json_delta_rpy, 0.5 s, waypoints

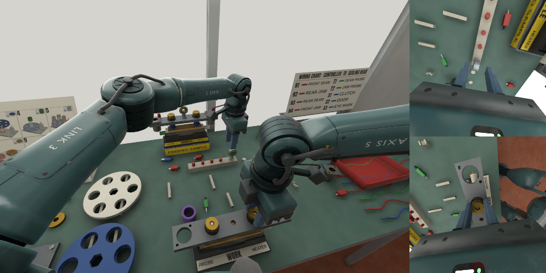R 322 -51 124, 0 0 -100, -89 -45 0, 27. L 587 26 108, 0 0 -100, 90 44 0, 35. Base. Camera 114 19 482, 78 17 -60, 22 -98 0

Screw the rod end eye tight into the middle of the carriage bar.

{"right": {"position": {"x": 0.2, "y": 0.3, "z": 1.1}, "rotation": {"roll": -0.4, "pitch": 0.4, "yaw": 5.4}, "grip": 0.38}, "left": {"position": {"x": -0.2, "y": 0.2, "z": 0.0}}, "base": {"forward": 0.1, "left": 0.1, "turn_left": 0.0}}
